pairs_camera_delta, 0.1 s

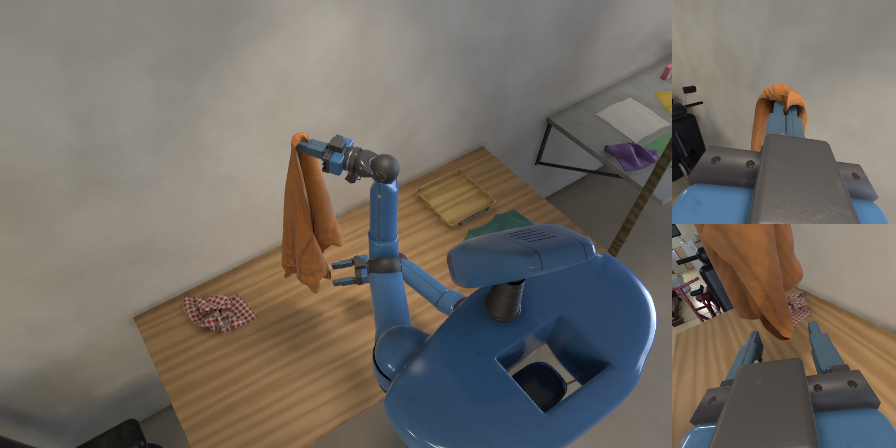R 0 179 2029, -97 19 16, -5 -77 64, 62. L -85 -204 1473, -92 -30 24, 39 -72 58, 5. Base. Camera 2741, -3 -64 -77

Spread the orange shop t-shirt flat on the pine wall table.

R: position x=-20 y=+4 z=+5 rotation rx=+0.0 ry=+0.1 rz=+0.0 grip=-3 | L: position x=+0 y=+0 z=-1 rotation rx=+0.1 ry=-0.2 rz=+0.0 grip=-2 | base forward=+0 left=+0 turn_left=+0.0
